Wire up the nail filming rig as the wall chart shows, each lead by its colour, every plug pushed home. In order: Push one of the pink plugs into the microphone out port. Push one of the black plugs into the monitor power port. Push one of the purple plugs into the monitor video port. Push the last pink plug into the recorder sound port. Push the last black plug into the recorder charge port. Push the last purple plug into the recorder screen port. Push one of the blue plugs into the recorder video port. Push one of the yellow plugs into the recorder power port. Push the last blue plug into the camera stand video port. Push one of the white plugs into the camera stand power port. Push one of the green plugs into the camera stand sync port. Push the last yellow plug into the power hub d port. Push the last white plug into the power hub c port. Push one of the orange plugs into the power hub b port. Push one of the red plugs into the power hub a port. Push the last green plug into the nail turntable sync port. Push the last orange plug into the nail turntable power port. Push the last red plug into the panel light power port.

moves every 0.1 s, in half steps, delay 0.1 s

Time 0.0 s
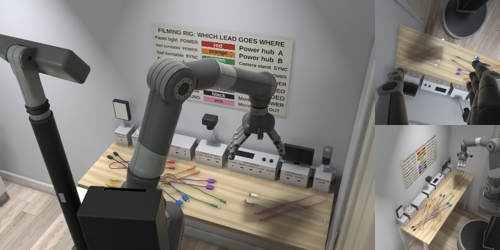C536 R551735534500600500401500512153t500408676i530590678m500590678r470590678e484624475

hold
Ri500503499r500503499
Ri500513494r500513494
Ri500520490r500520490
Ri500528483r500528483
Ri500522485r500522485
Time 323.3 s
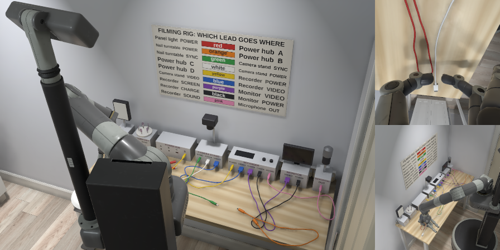C536 R390814610490600498476496403016t500480658i530625657m500518660r470623658e388676540

R443532514500490500500
R450534512500490500500
R462534510502494500500
R481526505
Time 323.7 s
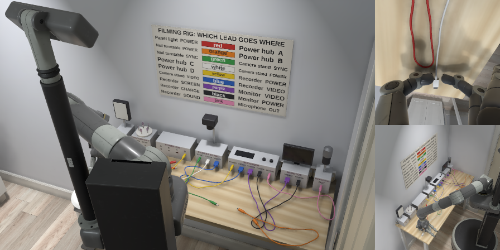C536 R379821613491600497483496402016t500480658i530625657m500518660r470623658e385685541

R494516501t500504500m500496500r500502498
R498508500m500495500
Rt500504500m500495500
Rt500504500m500495500r500502498
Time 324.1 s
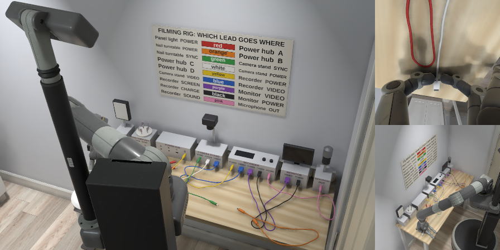C536 R377825613491600498483497401008t500483657i530625657m500514660r470622659e385689542

Rm500495500
Rt500503500m500495500
Rt500504500m500495500
hold
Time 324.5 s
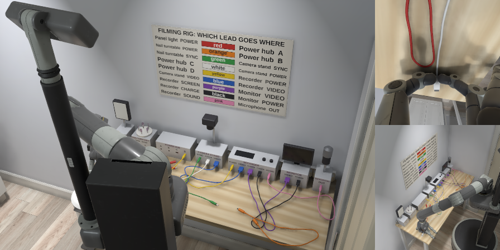C536 R377825613491600498483497401001t500486658i530625657m500510660r470622660e385689542

Rt500499500m500499499
Rt500502499i500497502m500494497r500501499
R500500500t500502498i500495504r500499500
R500496500i500494505r500499501
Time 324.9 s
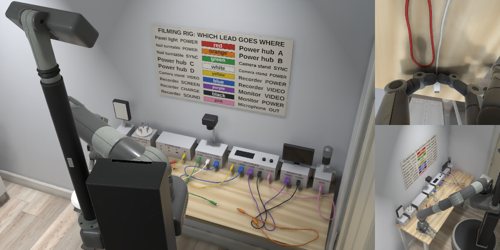C536 R377825613491600498483497401000t500487658i530622659m500508660r470620661e385689542

R500490500t500503499i500494505m500494497r500499501
R500478500t500504498i500493505m500493496r500499500
R500468500i500492506m500492496r500498501
R502460500t500505497i500492505m500492495r500498502
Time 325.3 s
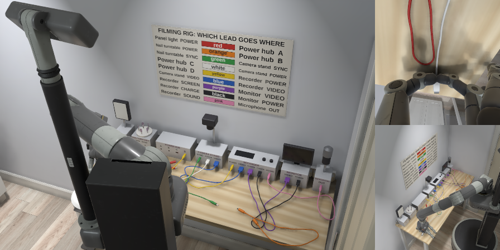C536 R377821613490600498483497401000t500487658i530615664m500508660r470617663e385687541

R502458500i500493505m500491495r500493505
R500470502t500506497i500494504m500490494r500492505
R500484500i500495503r500494504
Rt500507496i500495503m500489493r500494504
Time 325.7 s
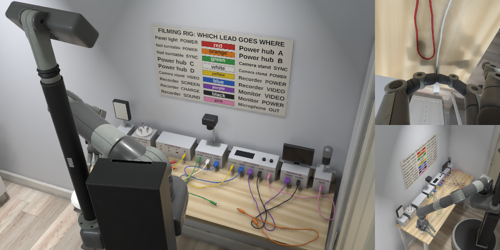C536 R377814613491600498483497401000t500487658i530607670m500507660r470610668e385681539

Ri500495502m500488493r500493504
Rt500508495i500495502m500487492
Ri500495502r500495503
R502498500t500509495i500496502m500486491r500494503
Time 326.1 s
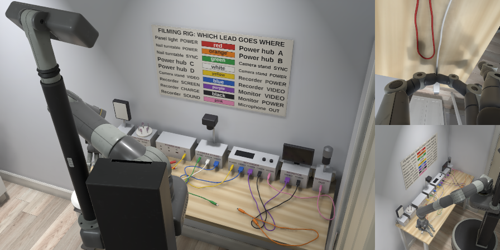C536 R377814613491600498483497401000t500487658i530600673m500507660r470603673e385681539

R507492497500502500500i500496502r500494503
R513484492500508500500
R524472486500516498500i500497502m500485491r500496502
R536460479500522498500
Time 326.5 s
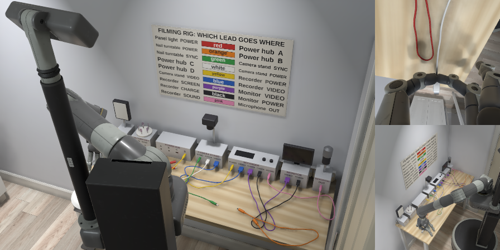C536 R379811612491600499479497402000t500487658i530597675m500508660r470597675e385679538

R547448473498530498500
R560436467499538496500
R575430463499544494500
R585430461499548496500
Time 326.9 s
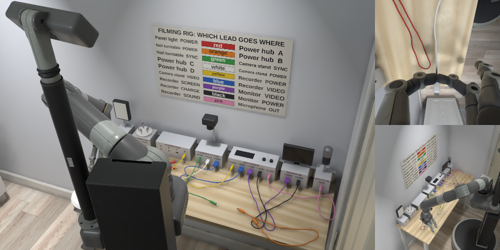C536 R393797604493600501451498413000t500487658i530595676m500507660r470595676e387663530

R595438462497550495500e515446470
R603448463495552495500
R608460466495552493500
R614472471495552493500
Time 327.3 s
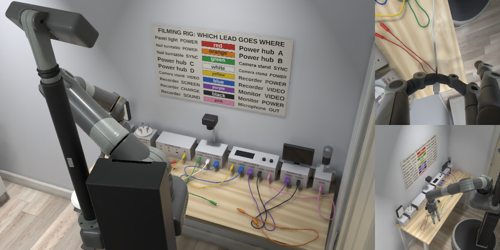C536 R415785596497600502421498439000t500487658i530595676m500507660r470595676e391651525

R616488482495552495500
R612500495497552495500
R607516513497550495500
R599528525494550497500
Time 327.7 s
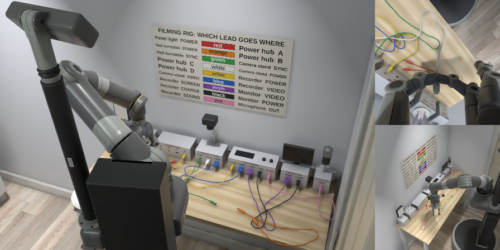C536 R437784594499600500405499470000t500487658i530595676m500507660r470595676e396650530

R587542542494550497500
R575552554496548497500
R560558560496544497500
R547562560498538498500e532574568
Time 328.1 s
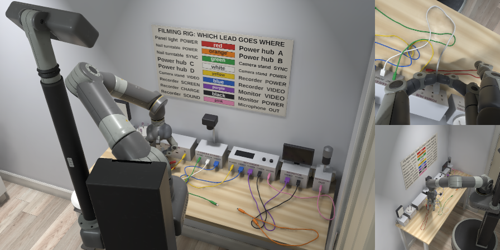C536 R457796605500600496401501512000t500487658i530595676m500507660r470595676e405665551

R534562552500528500500e526568553
R524556542500522500500
R514548530500514500500
R507540521502506500500
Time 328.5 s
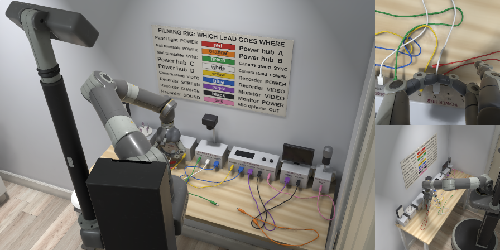C536 R463807614500600494404501529000t500487658i530595676m500507660r470595676e410676559

R502530512502502500500
R501522506
R501514504
R502508502
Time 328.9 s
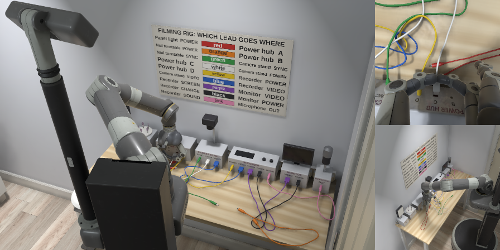C536 R463814617499600494405501530000t500487658i530595676m500507660r470595676e413682563

hold
hold
R500500500
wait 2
R501500506
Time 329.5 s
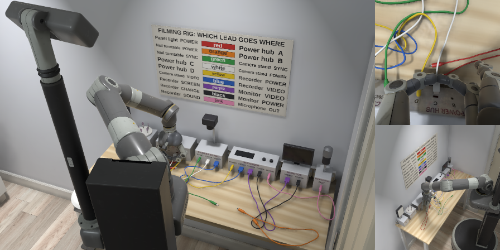C536 R463814617499600494405501530000t500487658i530595676m500507660r470595676e413683563

R504502513
R504504513
R503502509
R503502507
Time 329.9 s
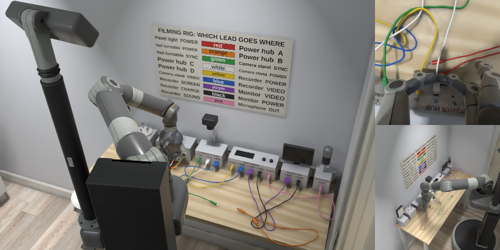C536 R464815619499600494405501530000t500487658i530595676m500507660r470595676e414684564

R503504507
R503506507
R503504507
R501500506
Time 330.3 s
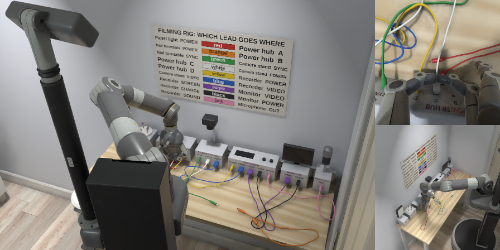C536 R465816620499600494405501530000t500487658i530595676m500507660r470595676e415685565

R498496510
R498492514502500500500
R499490520
R501492520
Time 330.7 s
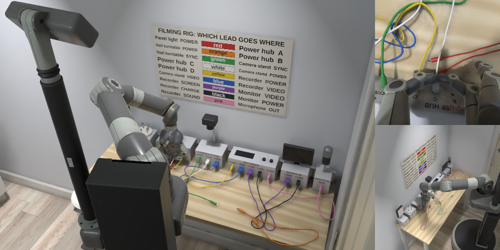C536 R464815621499600494405501530000t500487658i530595676m500507661r470595676e415686565

R505494521
R507496523
R505498519
R505496519
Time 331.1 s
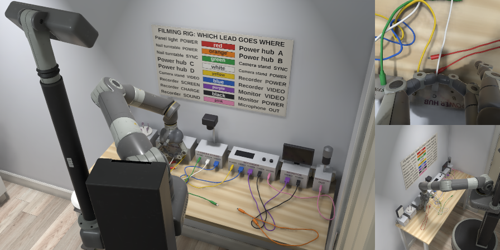C536 R464815623499600494405501530000t500487658i530595676m500507661r470595676e416686566

hold
R507496519
hold
R505496517t500510494
R502496510t500506495i500507496m500491493r500505497
R499496504t500499498i500517491m500502497r500513493
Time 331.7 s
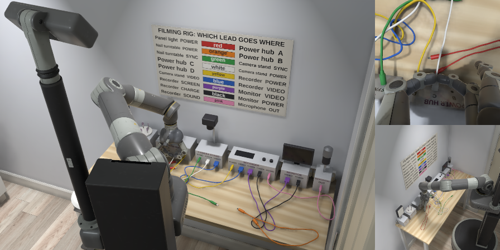C536 R464815623499600494405501530000t500487658i530595676m500507661r470595676e416686566

R500496502t500494499i500522486m500510499r500525485
R500496502t500492500i500520487m500511500
R500496500t500493501i500515489m500510502r500515489
R499496496i500509493m500504501r500507494
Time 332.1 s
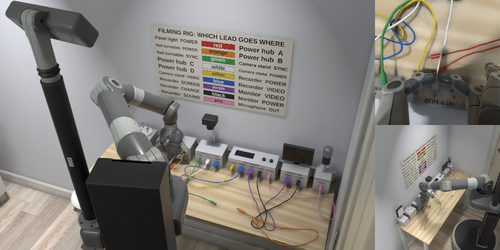C536 R464814623499600495405501530011t500481658i530619662m500516660r470618663e416685565

R495486491t500499500
R488476486r500503497
R471468479500502500500r500502498
R451466476502504500500
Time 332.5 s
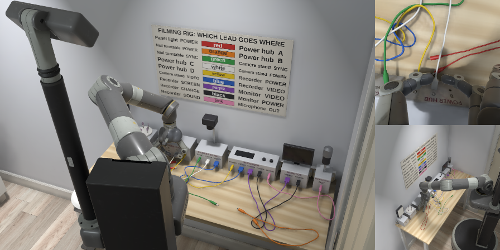C536 R462810620499600495405501531016t500479658i530624657m500518660r470623659e412680562

R425470476504506501500r500503497
R400478477502506498500
R384488478504508499500
R375494481506510499500r500504496e433490437
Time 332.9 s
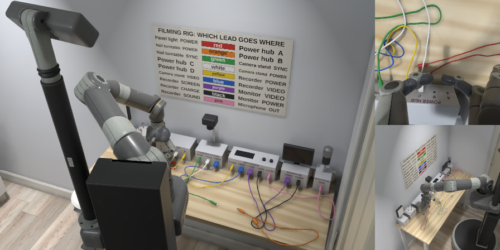C536 R443805616499600498406500535016t500479658i530625657m500518660r470622659e400673551

R373498482506510499500e435498437
R371500482504508501500e441502438
R371504482506508501500e447504439
R373508482506510499500
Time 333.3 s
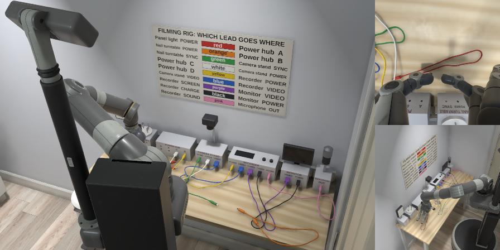C536 R415804612500600503409499542016t500479658i530625657m500518660r470622659e386673537

R375516483506508499500
R381526482506508501500
R395530484504508501500
R417528487504506501500
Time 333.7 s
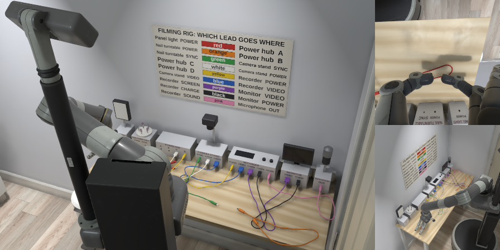C536 R391808609501600507412498548016t500479658i530625657m500518660r470622659e378677528

R442522493504504501500
R468514495
R484506498
hold
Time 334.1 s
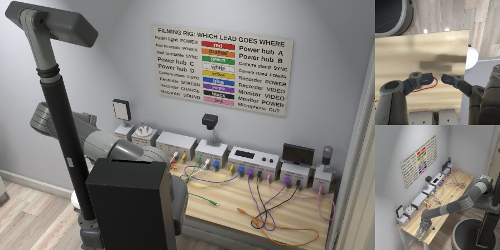C536 R377813607502600509414497551016t500479658i530625657m500518660r470622659e374683523

R500500500
hold
hold
R508508513500504500500
R516516529500510500500
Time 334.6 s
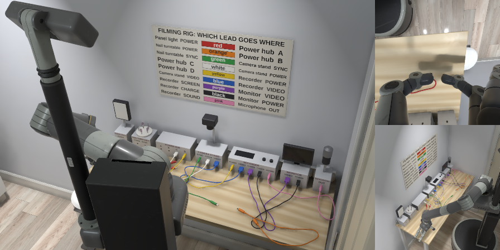C536 R376813607501600509414497550016t500479658i530625657m500518660r470622659e374683523

R525524546500514500500
R530530555500516500500
R529534551502514500500
R521534538502510502500
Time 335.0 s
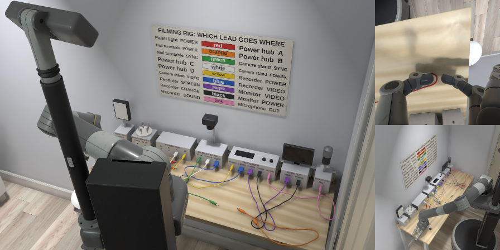C536 R382819618503600509420497560016t500479658i530625657m500518660r470622659e378692534

R511526520
R505518507502502500500t500504500m500496500r500503498
Rt500505500m500495500
Rm500495500
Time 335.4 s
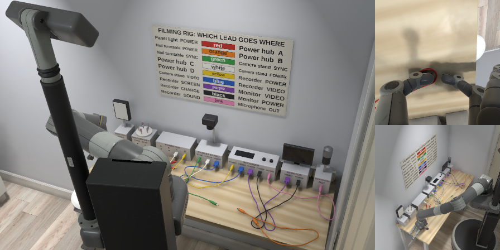C536 R385824621503600509422497563015t500480658i530625657m500518660r470623659e380696536

Rt500504500m500495500
Rt500503500m500495500
Rt500503500m500495500
Rt500504500m500495500
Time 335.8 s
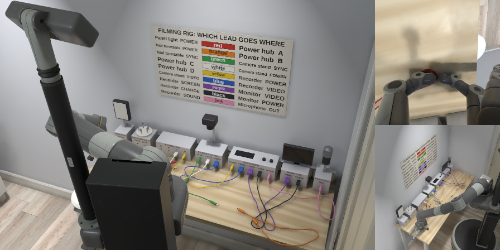C536 R385825621503600509422496563003t500485658i530625657m500511660r470624657e379696536

Rt500504500
Rt500504500
Rt500504500m500495500
R500496500t500505500
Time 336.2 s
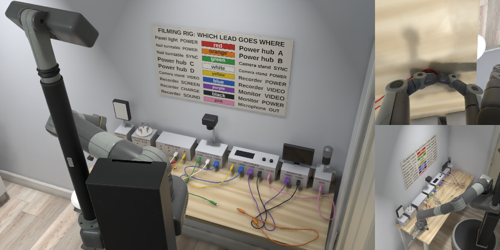C536 R385824621503600509422496563000t500488658i530625657m500508661r470625657e379696536

R500490502t500501499m500498498
R500482502t500504497i500499501m500494496r500497502
R500470502500502500500t500505496i500494505m500491494r500493506
R498460502i500490508r500493506
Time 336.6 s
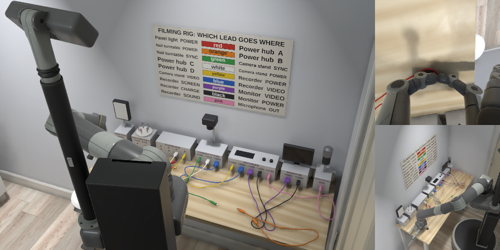C536 R384822622503600509422496563000t500489659i530624657m500508661r470624657e379694536

R496450501502502500500r500492506
R496442501502502500500i500492506r500492506
R497430504502502500500i500492505r500492506
R497420506504504501500i500492505r500492505
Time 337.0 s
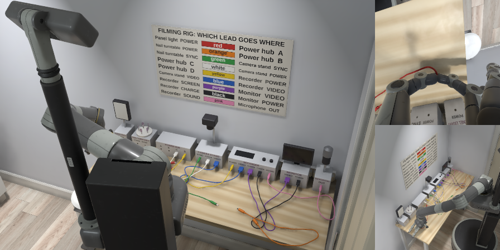C536 R384812622502599511423495564000t500489659i530615665m500507661r470615665e379687533

R493412505504504503500i500492505r500492505
R493402505504504501500i500492505r500492505
R493392507504506501500i500492505r500492505
R493388507504506501500i500493504r500492504
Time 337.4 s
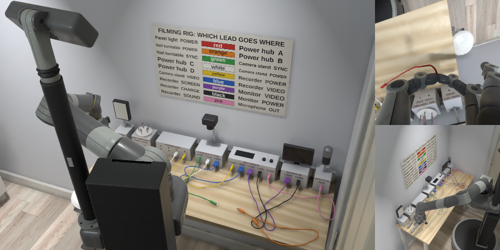C536 R382789623502599515426491566000t500489659i530604672m500507661r470604672e380671526

R493384507504506501500
R491384507504506501500i500497501r500496502
R491384507504506501500r500497501
R491386507504506501500i500498501
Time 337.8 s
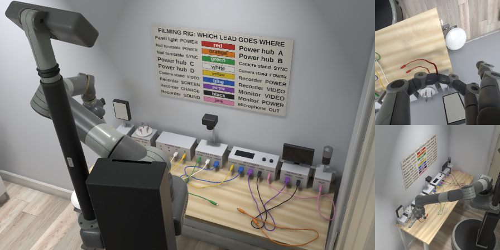C536 R381766625501598518429488569000t500489659i530598675m500507661r470597675e382661521

R493396507504506501500i500497501
R495406507504506501500
R493414507504504501500
R493424505502504500500
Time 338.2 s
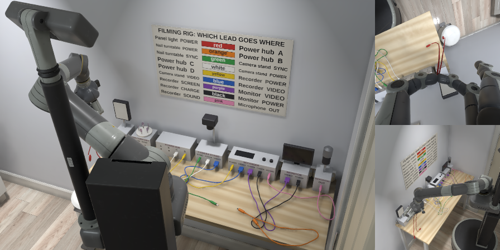C536 R379743626501598521432485572000t500489659i530595676m500507661r470595676e385652516

R495436503502504500500
R497446504502502500500
R497456504502502500500
R497464504
